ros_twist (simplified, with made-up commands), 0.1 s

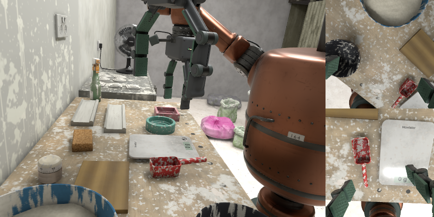R 478 -188 223, -1 -1 -100, -16 -99 1, 98. L 705 53 330, 0 0 -100, 0 -100 0, 138. Camera 927 362 408, -56 -77 -30, -82 57 9

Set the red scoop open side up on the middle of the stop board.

right_twist: {linear: {x: 0.055, y: 0.090, z: -0.206}, angular: {x: 0.02, y: 0.00, z: -0.22}}
right_gripper: {position: 0.087}
left_twist: {linear: {x: 0.000, y: 0.000, z: 0.000}, angular: {x: 0.00, y: 0.00, z: 0.00}}
left_gripper: {position: 0.138}
